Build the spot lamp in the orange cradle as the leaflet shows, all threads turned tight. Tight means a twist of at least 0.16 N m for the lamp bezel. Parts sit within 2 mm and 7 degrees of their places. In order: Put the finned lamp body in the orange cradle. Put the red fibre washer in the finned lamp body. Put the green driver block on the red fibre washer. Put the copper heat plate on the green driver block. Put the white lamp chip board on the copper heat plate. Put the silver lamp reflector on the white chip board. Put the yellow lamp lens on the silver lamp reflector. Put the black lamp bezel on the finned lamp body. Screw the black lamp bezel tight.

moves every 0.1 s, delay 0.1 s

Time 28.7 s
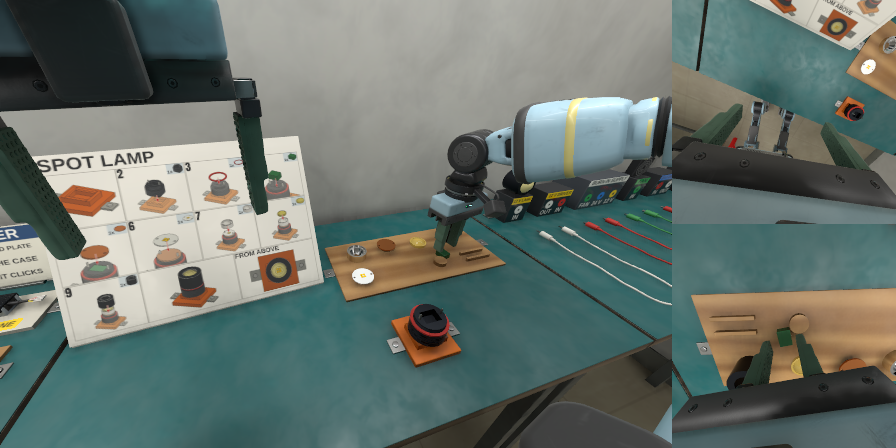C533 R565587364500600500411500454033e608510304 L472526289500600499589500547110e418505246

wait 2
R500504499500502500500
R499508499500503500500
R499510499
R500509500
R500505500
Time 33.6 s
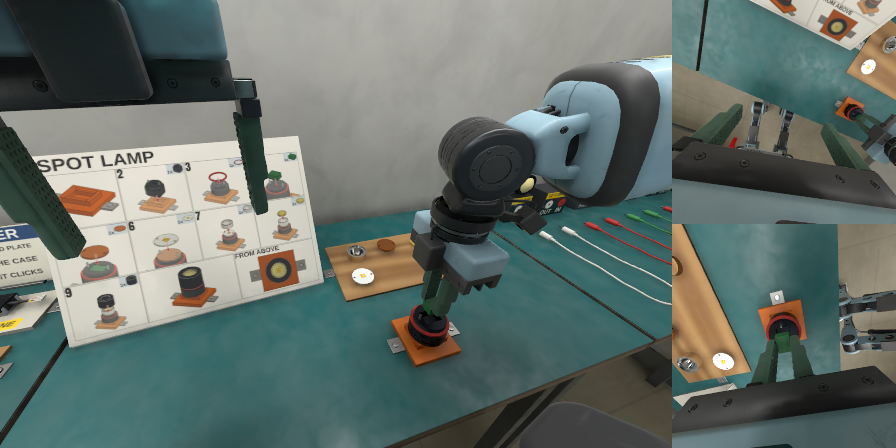C533 R538574313500600500527500404019e612503296 L472526289500600499589500547110e418505246

R500512500
R500509500
R501508500
R500507500
R500504500
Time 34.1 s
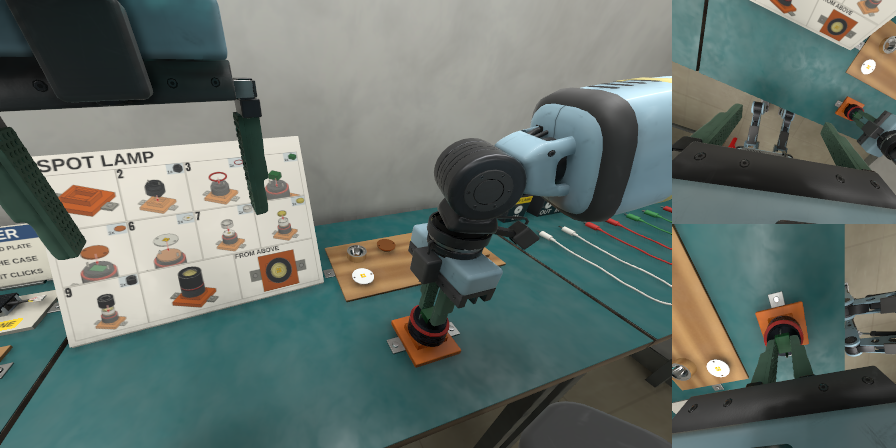C533 R538580313500600500527500404019e611504297 L472526289500600499589500547110e418505246

hold
hold
R500500500
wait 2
R500500500500500500510
R500500500500500500507
hold
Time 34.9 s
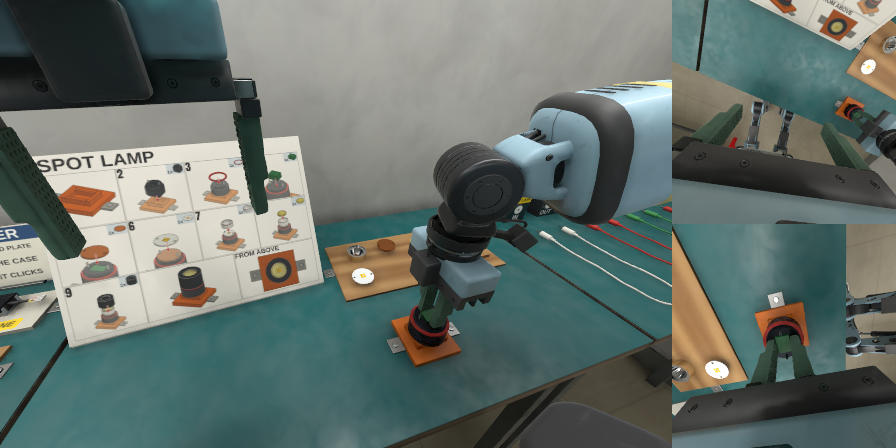C533 R538581313500600500527500404027e611504298 L472526289500600499589500547110e418505246

hold
hold
hold
R500493500500500500531
R500486503
R498483515
